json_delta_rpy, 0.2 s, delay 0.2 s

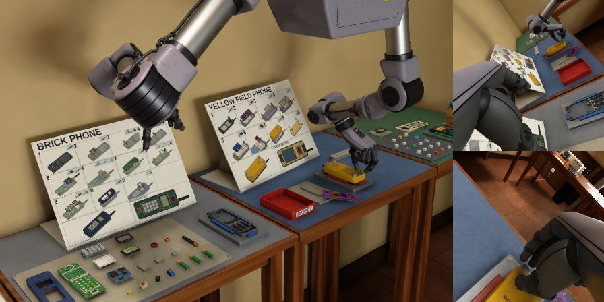R 186 -371 59, 0 0 -100, -95 -31 0, 19, tips 15 30 124, 22 64 126, 5 64 125, -11 40 66, -27 38 60. L 320 281 293, 0 -17 -98, -18 97 -17, 96, tips 15 12 123, 26 -105 124, 5 -106 125, -16 -106 122, -40 -102 103. Base. Camera -834 987 767, 73 -58 -36, -63 -78 -3

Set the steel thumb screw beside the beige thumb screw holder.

{"right": {"position": {"x": -1.3, "y": 0.3, "z": -1.2}, "grip": 0.06, "thumb": {"thumb_x": 0.0, "thumb_y": 2.2, "thumb_z": 0.0}, "index": {"index_x": -0.8, "index_y": -3.7, "index_z": 0.1}, "middle": {"middle_x": 0.0, "middle_y": -2.3, "middle_z": 0.1}}}
